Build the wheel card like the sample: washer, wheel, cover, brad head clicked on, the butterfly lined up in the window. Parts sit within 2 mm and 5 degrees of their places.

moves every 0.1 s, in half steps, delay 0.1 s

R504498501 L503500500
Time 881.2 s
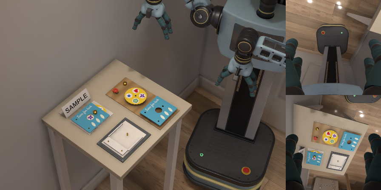C549 R516799597500600500592500461112t519434631i519566631m481566631r481434631e533764669 L593823549500600500408500540112t519566631i519434631m481434631r481566631e665782527

hold
hold
hold
L503498503
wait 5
B504503498
B513512493
B525523487
B535532482
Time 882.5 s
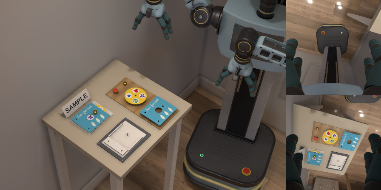C549 R516799596500600500591499459112t519434631i519566631m481566631r481434631e536764665 L593823547501600500409501541112t519566631i519434631m481434631r481566631e666782520

R507498487 B540536480
B539535480
B532528483
B520518489
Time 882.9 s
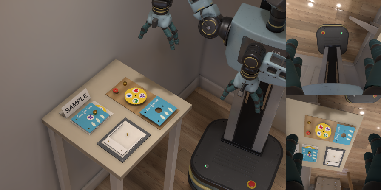C549 R522799579500600501589500454112t519434631i519566631m481566631r481434631e544764650 L597823526500600501411500546112t519566631i519434631m481434631r481566631e666782498

hold
hold
hold
hold
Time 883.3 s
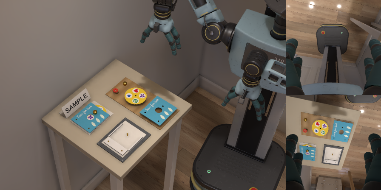C549 R523799579500600500588500453112t519434631i519566631m481566631r481434631e545764649 L596823524500600500412500547112t519566631i519434631m481434631r481566631e666782496

hold
hold
hold
hold
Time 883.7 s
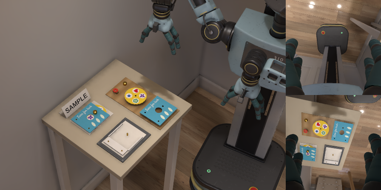C549 R522799578500600500588500453112t519434631i519566631m481566631r481434631e545764648 L596823523500600500412500547112t519566631i519434631m481434631r481566631e666782496

hold
hold
hold
hold
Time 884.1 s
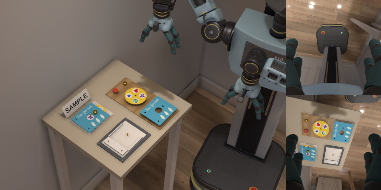C549 R522799578500600500588500453112t519434631i519566631m481566631r481434631e545764649 L596823524500600500412500547112t519566631i519434631m481434631r481566631e666782496

hold
R497502503500486500500t500502500i500498500m500498500r500502500
R492506503500468500500t500512500i500488500m500488500r500512500
R479518505500436500500
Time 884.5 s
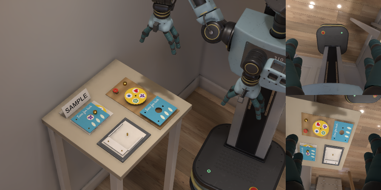C549 R522799578500600500590500456112t519436631i519565631m481565631r481435631e544765649 L596823523500600500412500547112t519566631i519434631m481434631r481566631e666782496

R466532506500406500500t500511500i500489500m500489500r500511500e453544505
R458544509500382500500t500511499i500490499m500490499r500510499e458546507
R454552511500372500500t500511497i500489499m500489499r500511499e466540506
R454556511499368501500t500511491i500489494m500489494r500511494e475536506
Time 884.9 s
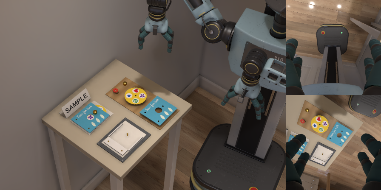C549 R517804579501600500600499503083t519451631i519550631m481550631r481450631e537772649 L596823523500600500412500547112t519566631i519434631m481434631r481566631e666782496

R455560510499366501500t500517483i500487487m500487487r500513487e473538508
R455564510500366503500t500515484i500484483m500484483r500516483e470544508
R452566510500364503500t500512488i500486485m500486485r500514485e475540506
R452570510500364503500t500508493i500490489m500490489r500510489e473546505
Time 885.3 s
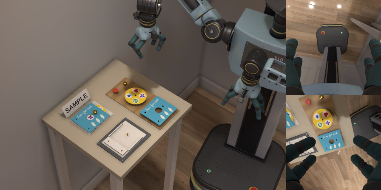C549 R509814581501600500573499568047t519471614i519533618m481533618r481467618e533778651 L596823523500600500412500547112t519566631i519434631m481434631r481566631e666782496

R452570510499366501500t500502497i500492493m500492493r500508493e473550505
R454572511499366501500t500502498i500498497m500498497r500502497e475550503
R454574511499366501500t500502499i500498498m500498498r500502498e476550502
R452576510500366503500t500501499i500498499m500498499r500502499e480542500
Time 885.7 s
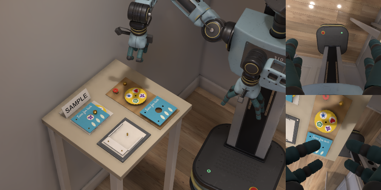C549 R501825582501600500510500599034t519475610i519525610m481525610r481475610e529786652 L596823523500600500412500547112t519566631i519434631m481434631r481566631e666782496

R452578510500366503500t500506497i500491495m500491495r500509495
R452580510500366503500t500503499i500497499m500497499r500503499
R454580511500364503500t500500501i500501500m500501500r500499500
R454582511500364503500i500503502m500503502r500497502
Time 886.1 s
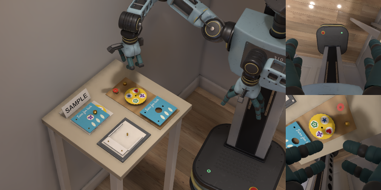C549 R493837583501600500442500582024t519480608i519520608m481520608r481480608e527791651 L596823523500600500412500547112t519566631i519434631m481434631r481566631e666782496

R454582511499364501500t500498501
R452584510499366501500t500499500
R452584510500366500500
R454580511500372503500
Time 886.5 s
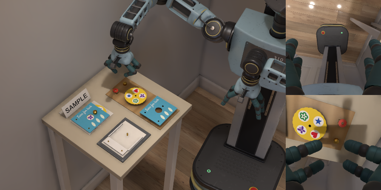C549 R485851585501600500403501523029t519477609i519523609m481523609r481477609e525795650 L596823523500600500412500547112t519566631i519434631m481434631r481566631e666782496

R458570509500382503500
R469558509499406501500
R479544505499432501500
R489528503500460500500
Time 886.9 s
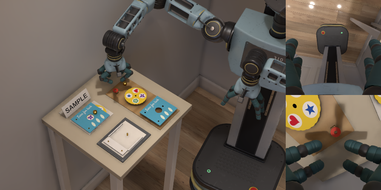C549 R479862586501600500407501463030t519477609i519523609m481523609r481477609e523798648 L596823523500600500412500547112t519566631i519434631m481434631r481566631e666782496

hold
hold
hold
hold
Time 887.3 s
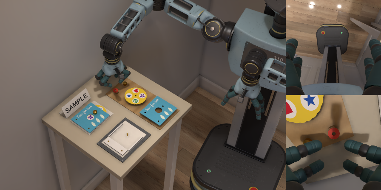C549 R477865586501600500412501452030t519477609i519523609m481523609r481477609e522798647 L596823523500600500412500547112t519566631i519434631m481434631r481566631e666782496

hold
hold
R503498503
R504496501
R506496503
R504496501
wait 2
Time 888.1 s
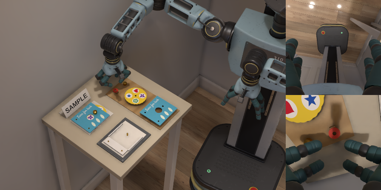C549 R478864587501600500412501452030t519477609i519523609m481523609r481477609e522798648 L596823523500600500412500547112t519566631i519434631m481434631r481566631e666782496

R503510500
R503524500
R503536500
R500538500
R501532501
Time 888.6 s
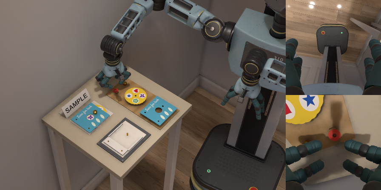C549 R478868586501600500412501452030t519477609i519523609m481523609r481477609e522799647 L596823523500600500412500547112t519566631i519434631m481434631r481566631e666782496

R501524501500500503500
R503518500
R503514500
R503510500
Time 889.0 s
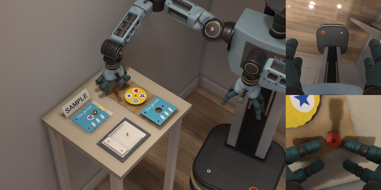C549 R477872586500600500412500452030t519477609i519523609m481523609r481477609e521799647 L596823523500600500412500547112t519566631i519434631m481434631r481566631e666782496

hold
hold
hold
hold
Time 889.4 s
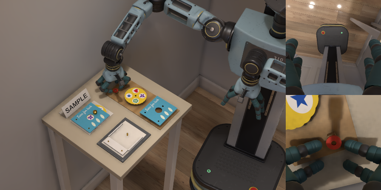C549 R477874586500600500412500452030t519477609i519523609m481523609r481477609e521800647 L596823523500600500412500547112t519566631i519434631m481434631r481566631e666782496

Rt500505500i500495500m500495500r500505500
hold
Rt500505500i500495500m500495500r500505500
Rt500505500i500495500m500495500r500505500
Rt500505500i500495500m500495500r500505500
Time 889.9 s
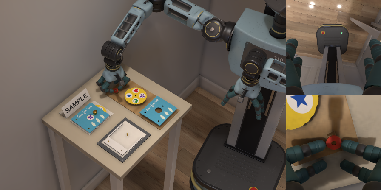C549 R477874586500600500412500452018t519483609i519517609m481517609r481483609e521800647 L596823523500600500412500547112t519566631i519434631m481434631r481566631e666782496

Rt500505500i500495500m500495500r500505500
Rt500501500i500499500m500495500r500505500
Rt500499500m500495500r500505500
Ri500501500m500495500r500505500
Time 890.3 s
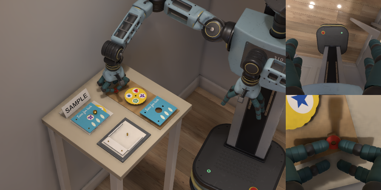C549 R477873586500600500412500452012t519486609i519515609m481512609r481488609e521800647 L596823523500600500412500547112t519566631i519434631m481434631r481566631e666782496

Rm500495500r500505500
Rm500495500r500505500
Rt500501499i500499499m500499499r500501499
Rt500502499i500496498m500498498r500502498
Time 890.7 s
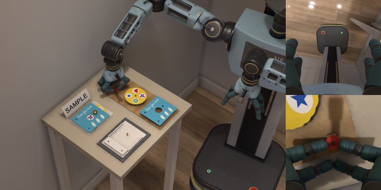C549 R477873586500600500412500452014t519485609i519515609m481507609r481493609e521800647 L596823523500600500412500547112t519566631i519434631m481434631r481566631e666782496

Rt500503498i500495497m500498497r500502497
Rm500497498r500503498
R501496501t500502499i500497499
R503494500
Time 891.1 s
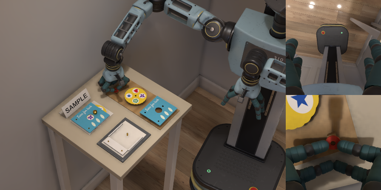C549 R477873586500600500412500452010t519487608i519513608m481506608r481494608e521800647 L596823523500600500412500547112t519566631i519434631m481434631r481566631e666782496

R503488500
R503482500
R501474501
R503462494500498500500
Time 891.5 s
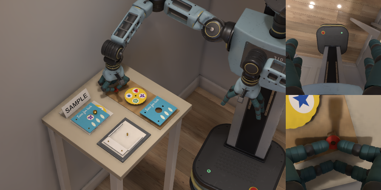C549 R477871586500600500412500452010t519487608i519513608m481506608r481494608e521799647 L596823523500600500412500547112t519566631i519434631m481434631r481566631e666782496

R507448481500496500500
R513438454500490500500
R522438419500484500500
R527446390500478500500
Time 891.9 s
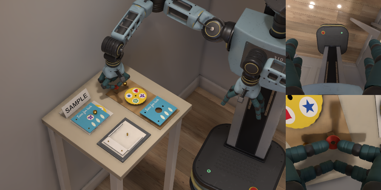C549 R479863581500600500415500448010t519487608i519513608m481506608r481494608e520801645 L596823524500600500412500547112t519566631i519434631m481434631r481566631e666782496

R530460373500476500500
R532474368499474499500
R534486366500474500500e466592376
R534494366500474500500
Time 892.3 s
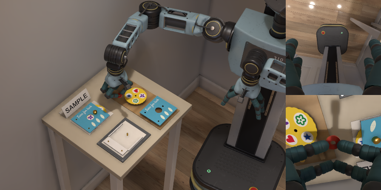C549 R483858561501600500422501437010t519487608i519513608m481506608r481494608e513816630 L596823523500600500412500547112t519566631i519434631m481434631r481566631e666782496

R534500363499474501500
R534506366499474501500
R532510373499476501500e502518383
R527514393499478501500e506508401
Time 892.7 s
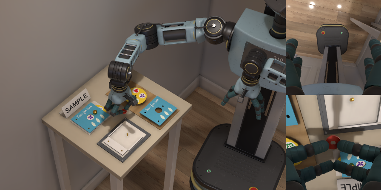C549 R487859540501600501432501427010t519487608i519513608m481506608r481494608e511824610 L596823523500600500412500547112t519566631i519434631m481434631r481566631e666782496

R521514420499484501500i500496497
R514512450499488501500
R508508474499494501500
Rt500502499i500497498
